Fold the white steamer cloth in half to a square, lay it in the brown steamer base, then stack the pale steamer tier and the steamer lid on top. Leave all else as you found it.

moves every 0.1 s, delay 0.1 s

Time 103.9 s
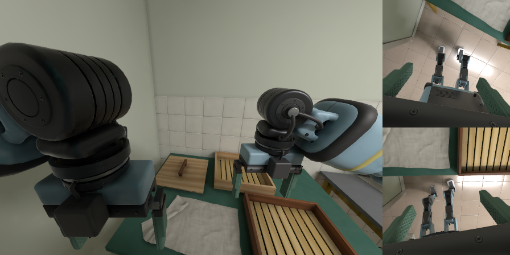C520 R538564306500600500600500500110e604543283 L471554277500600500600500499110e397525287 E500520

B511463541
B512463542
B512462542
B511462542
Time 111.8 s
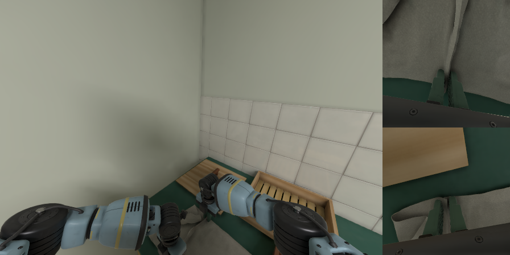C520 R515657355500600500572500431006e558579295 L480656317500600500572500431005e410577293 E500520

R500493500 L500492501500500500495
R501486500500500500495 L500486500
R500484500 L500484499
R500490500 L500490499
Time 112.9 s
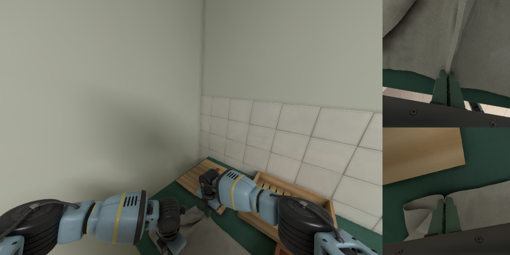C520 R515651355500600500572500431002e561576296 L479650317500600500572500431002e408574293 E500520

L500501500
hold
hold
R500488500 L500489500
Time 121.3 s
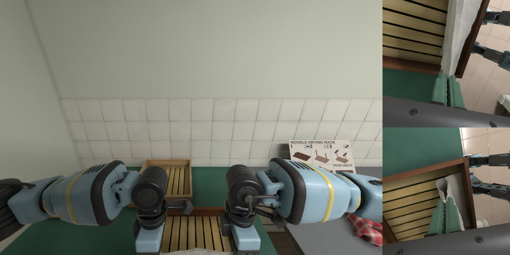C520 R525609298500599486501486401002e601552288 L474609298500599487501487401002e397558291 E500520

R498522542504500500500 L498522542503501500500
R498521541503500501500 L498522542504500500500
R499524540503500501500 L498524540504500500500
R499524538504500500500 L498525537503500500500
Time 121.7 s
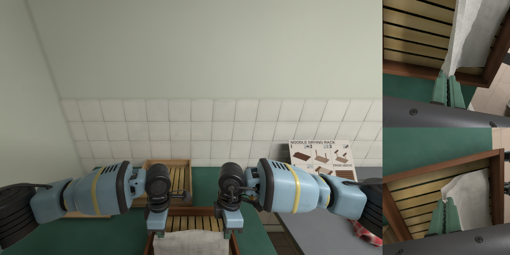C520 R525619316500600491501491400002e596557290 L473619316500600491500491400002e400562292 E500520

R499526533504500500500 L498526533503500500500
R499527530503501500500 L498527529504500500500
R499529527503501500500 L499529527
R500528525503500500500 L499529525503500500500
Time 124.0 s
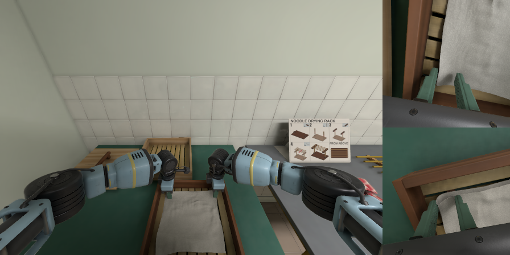C531 R524642346500600500501500400030e579566296 L472642345500600500500500400030e415569296 E500531

hold
hold
hold
hold
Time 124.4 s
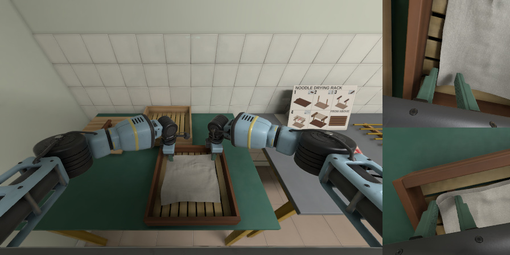C542 R524637348500600500501500400030e579562298 L472638348500600500500500400030e415565298 E500542

hold
hold
R500488503 L500488503
R500475506 L500475507
R499463510501499500500 L499463510500501501500
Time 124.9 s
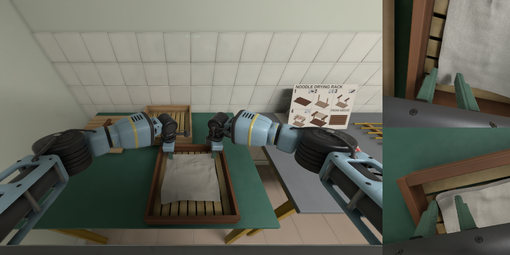C542 R524636349500600500501500400030e579561298 L472636348500600500500500400030e415564298 E500542

R499460511501496499504 L495461511500504501504
R495464515503486497500 L484464515503514503500
R492472519505475495504 L473472518505524505504e487478500
R489480520506469493500 L466480519506530506500
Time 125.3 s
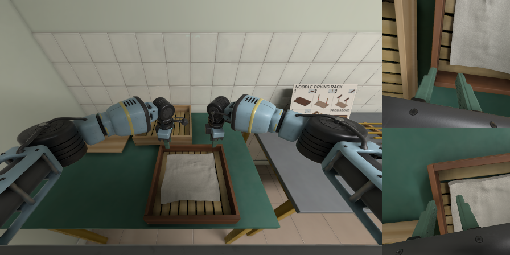C542 R522618355502600504516504401038e578553300 L467618355497600504485503401038e413556300 E500542

R489486520507468493504 L465485519506532507504
R489491519507468493500 L465491518506532508500
R490494519507468493504 L466494518506532507504
R489499519507467493500 L466500517506532507500
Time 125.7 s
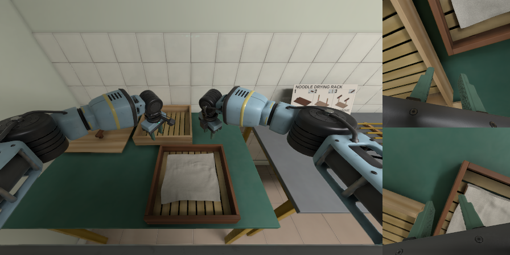C542 R518612364508598517561509421046e570548302 L452612363491598516441508420046e405550298 E500542

R488505520507467493504 L466505518507532507504
R487510520507467493500 L466510518507533507500e478500490
R487514519507468493503 L467514517506532507503
R488515517507470494500 L469514516506530506500
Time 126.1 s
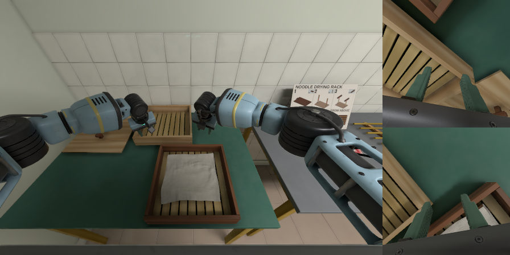C542 R512615372506595531592507461053e565548303 L437615371492595531409506459053e396549294 E500542

R490513515506473495500 L473513514505527505500
R492510512505479495500 L479510511504521505500
R494507508503486497500 L486507508503514503500
R497504504501493499500 L493504504502507501500
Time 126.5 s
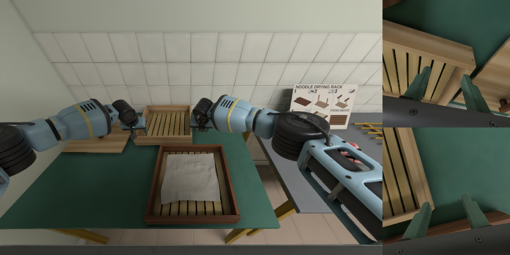C542 R508620378501592540600501497053e561552302 L427620377498592539400500493053e389552290 E500542

R500501501501498500503 L497501501501502501503
hold
R500500500500500500500 L501500500500500500500
hold
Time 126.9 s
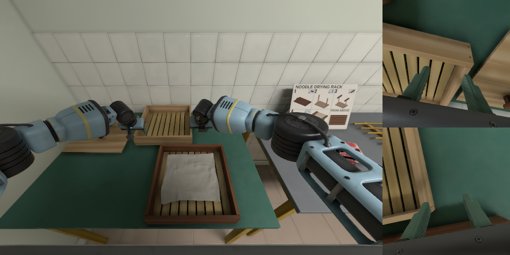C542 R508621379499591541600500501056e561553302 L425621377498591540400499497056e388553289 E500542

R500500500
hold
hold
B504501500
B514504500
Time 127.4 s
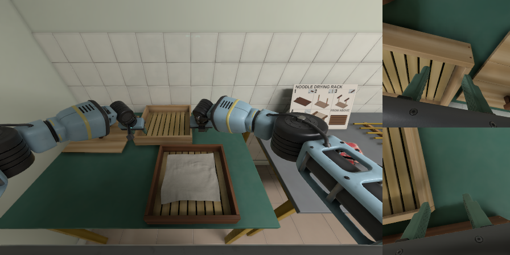C542 R508621379499591541600500501056e560553302 L426621377499591540400500498056e388553289 E500542

B528508501
B541512501
B551515501
B554515501
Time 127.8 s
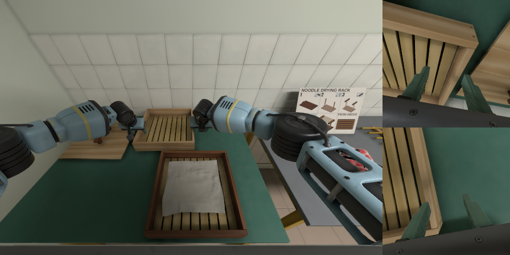C542 R507621379499591541600500501056e561553300 L425621377499591541400500497056e389553287 E500542

B552514501
B546513501
B536510501
B523507501
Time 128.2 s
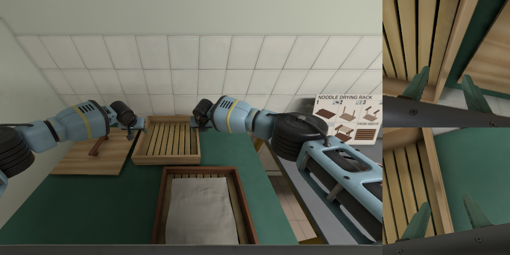C542 R508621379499591540600500501056e561553300 L426621377499592540400500498056e389553287 E500542

hold
L501497496
hold
hold
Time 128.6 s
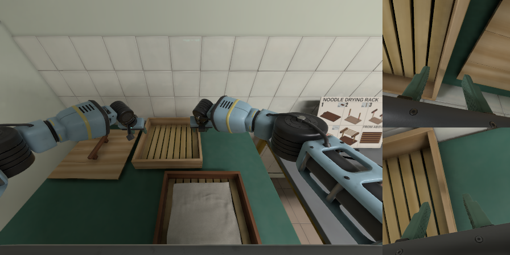C542 R508621379499591541600500501056e560553303 L426621377499592540400500498056e388553290 E500542

hold
hold
hold
hold
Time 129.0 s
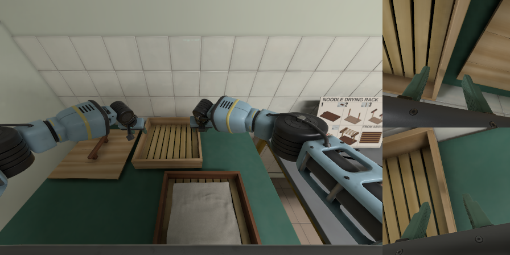C542 R508621379499591541600500501056e561553302 L426621377499592540400500497056e389553289 E500542

hold
hold
R500510502 L500510502
R499519502 L500519503
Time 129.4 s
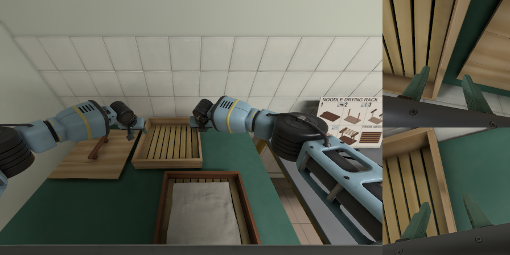C542 R508621379499591541600500501056e561553302 L426621377499591540400500497056e388553289 E500542

R499524503 L499524503
R499523504 L499523504
R500523503 L500522504
R499520502500499500500 L500520503500501500500
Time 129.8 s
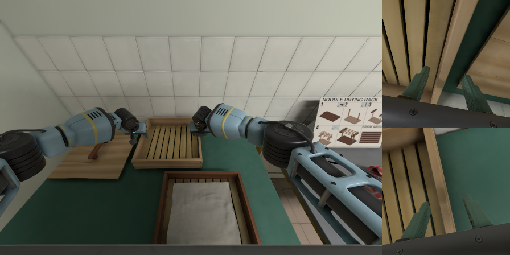C542 R507632380499591540600500501056e556558301 L425632379499592540400500498056e392558290 E500542

R500511502 L500511502
R499504501
hold
R500500499500500499460 L500500500501500500460
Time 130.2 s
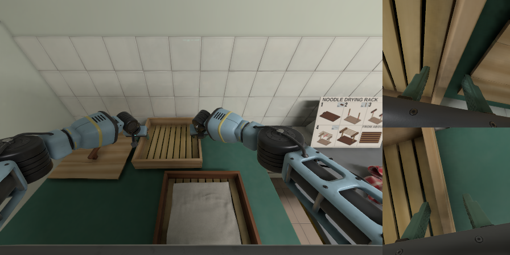C542 R507636381499591541600500502056e553562300 L425636380499592540400500498056e394561291 E500542

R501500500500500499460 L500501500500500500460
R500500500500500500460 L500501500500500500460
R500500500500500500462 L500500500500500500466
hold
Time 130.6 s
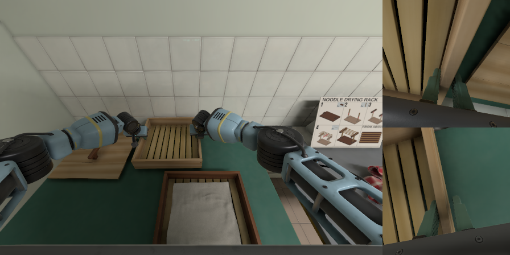C542 R507636381499591541600500502018e553562300 L426636380500591541400500499014e394561291 E500542

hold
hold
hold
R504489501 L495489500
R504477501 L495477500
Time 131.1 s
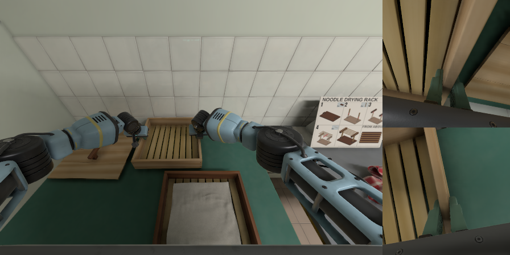C542 R506636381499591541600500502013e552562300 L427636380500591541400501499013e394561291 E500542

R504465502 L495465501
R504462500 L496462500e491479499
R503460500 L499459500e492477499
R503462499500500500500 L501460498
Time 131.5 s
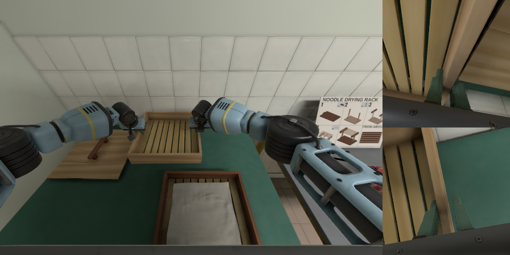C542 R507621381499591541600500502025e557554302 L426621379499592540400499499013e391555290 E500542

R508464494 L506463491501498498500
R516472487500499499500 L510470481500497499500
R522484480500497499500 L517481471500496499500
R526494476500496499500 L522492465500495499500
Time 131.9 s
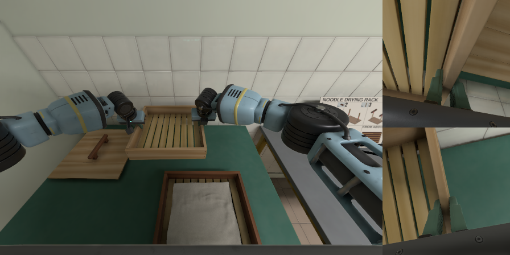C542 R510608377497591541600501505013e566546303 L430608374498591541400499496013e387547289 E500542

R527500474500496498500 L524498462500495499500
R526501473500496498500 L524499462500495499500e494496496
R525502473499496498500 L524500462500495499500e497496498
R525502473499495498500 L525499462500494499500
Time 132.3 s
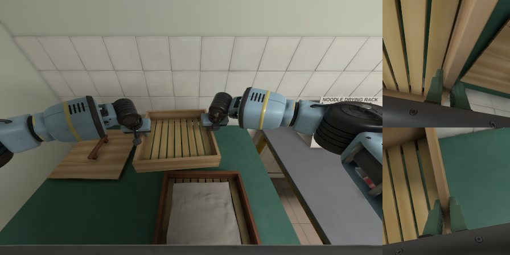C542 R519608367495591541599501510013e583543299 L439608359496591540400499491013e384546286 E500542

R526502473500495498500 L526499462501494499500
R525502472500495498500 L526500462501494499500
R524502473499495498500 L526500462501494499500
R523502473499495498500 L525498462500494499500
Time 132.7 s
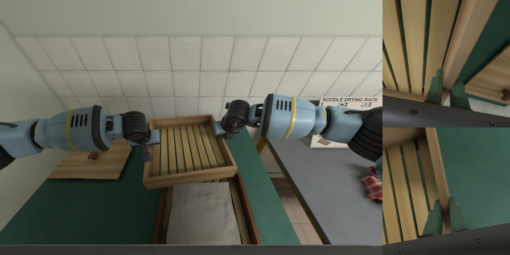C542 R531608354492591540598501518013e598542293 L452610340493591540401499483013e385547287 E500542

R523502473499495499500 L525498463500494499500
R522502475500495498500 L524498466501494499500
R519502480500496498500 L520499472501495499500e515502509
R513501485500497498500 L514499480501496499500e512500507
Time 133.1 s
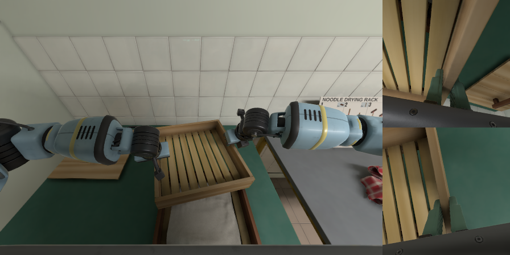C542 R540609343489591540597501524013e611542285 L462610324490591539403499477013e391548291 E500542

R507500493 L507498490
R502500498
hold
hold
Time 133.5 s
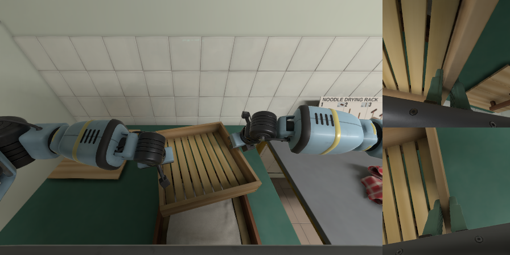C542 R543609340489591539597501525013e615542281 L465610320489591539403499476013e394548293 E500542

hold
B498503496
B494510490
B490517483
R498498498500499498500 B487523477
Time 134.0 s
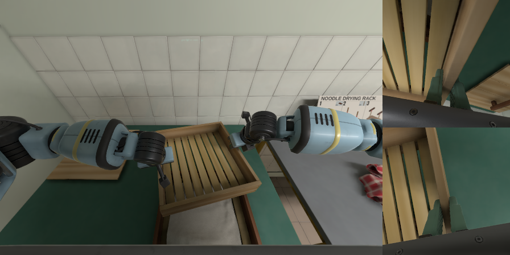C542 R543610340488591539597502525013e614542281 L465610320489591539403498476013e393548292 E500542

L498498499 B485527472
B483531468
B482533466
B481534465
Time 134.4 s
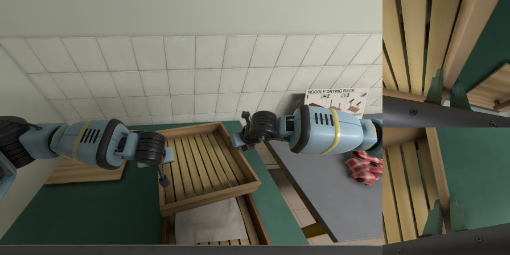C542 R543609341488591539597501525013e614542279 L465610320489591539403499476013e393548293 E500542

B482533466
B483532468
B485528472
R501501500 B487523476
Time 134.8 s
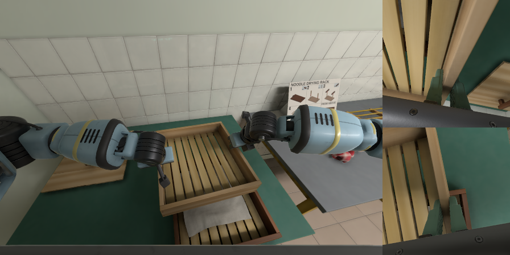C542 R543609341489591539597501525013e615542282 L465610320489591539403499476013e394548293 E500542

B491517482
B494510488
B497504495
hold
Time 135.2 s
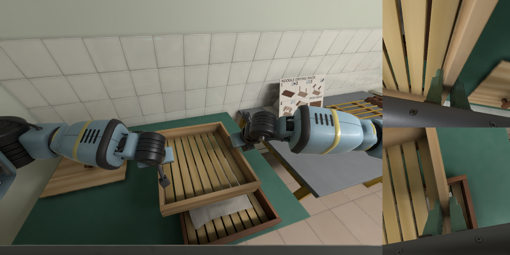C542 R543609341489591539597501525013e616542282 L465610320489591539403499476013e395548293 E500542

hold
hold
hold
hold
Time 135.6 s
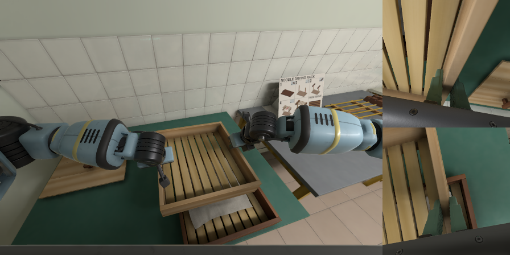C542 R543610341488591539597501525013e615542281 L465610320489591539403499476013e394548293 E500542

R508499491500500499500 L508499490500500499500
R516498481 L517501480
R523497473499499497500 L525502471499499497500
R526496469499499496500 L528502467499499496500
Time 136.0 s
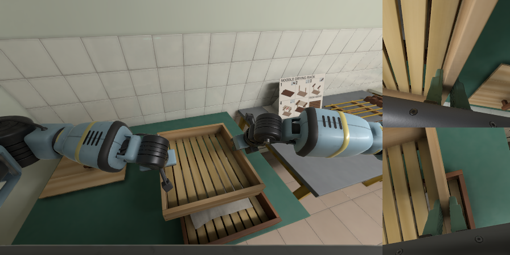C542 R547609337489591539597501525013e619542278 L469610316490592539403499476013e397549294 E500542

R527495468499499496500 L529502467499499496500
R526497469499499496500 L528504468499499496500
R520504475499499497500 L522509474
R513511483 L515513482500499498500
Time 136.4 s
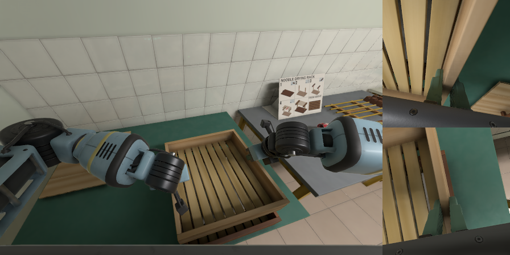C542 R557608325492592538597498526013e629542266 L479612304493592537403503475013e408554298 E500542

R506514491 L508515492
R501514497 L502514498
R497510500 L498509501
R495506502 L496504503
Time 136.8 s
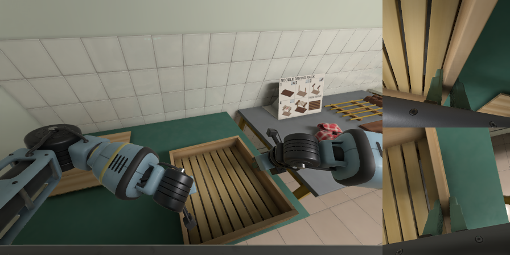C542 R562613319493592537596496526013e631544261 L484619297494593537403504475013e413559299 E500542

R494502503500499499500 L495501504
R493501503 L494500503
R493501503 L494500503
R493502503 L494500504
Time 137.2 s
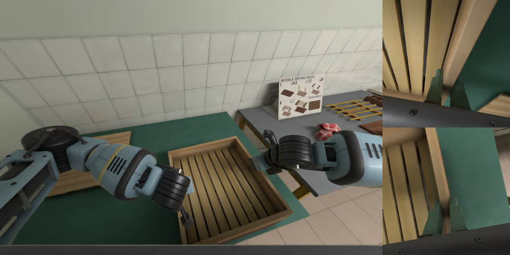C542 R560615320493592538596496526013e630545264 L482620298494593537403504475013e411560298 E500542

R494504502501499500500e497499505 L495500503501499501500
R496507501502499501500 L497501502501499502500
R498508500502500502500 L499502501502499502500
R499507500502500502500 L500501501502499502500
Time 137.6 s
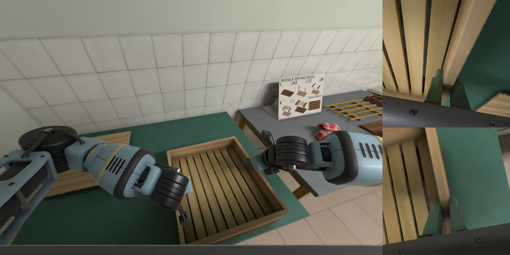C542 R559617321492592538596498527013e629545265 L481621299492592538403502475013e410559298 E500542

R499504499
L500501500
hold
hold
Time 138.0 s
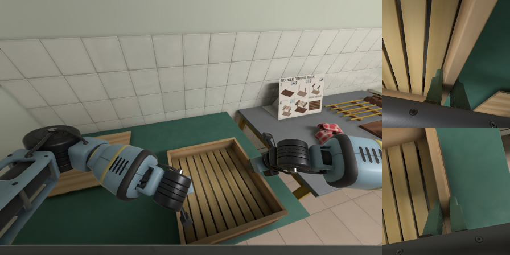C542 R559618321489591539597500526013e630546264 L481621299490592539403501475013e412559298 E500542

R500499500500500500500 L500499500500500500500
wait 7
R500500500500500500532 L500500500500500500532
hold
hold
hold
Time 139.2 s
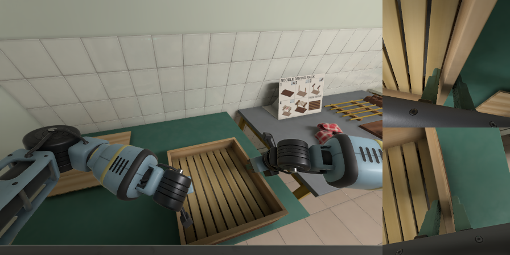C542 R559618321489591539597500526028e630546264 L481621299490592539403501475029e412559299 E500542

hold
hold
R500497500 L500498500
R499488500501499499500 L500488500501499500500
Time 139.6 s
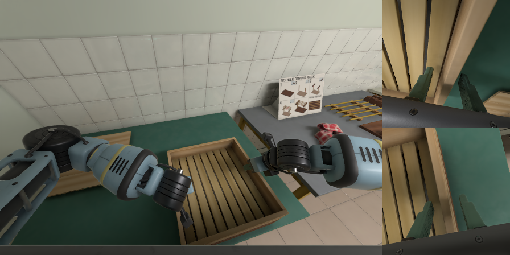C542 R559618321489592539597500526045e630546264 L481621299490592538403500475045e412559298 E500542

R499477499 L500476500
R500466499 L498466501501498499500e497477503
R502462500 L492462504500495498500e492465502
R507471501 L477471510500484497500e479472497
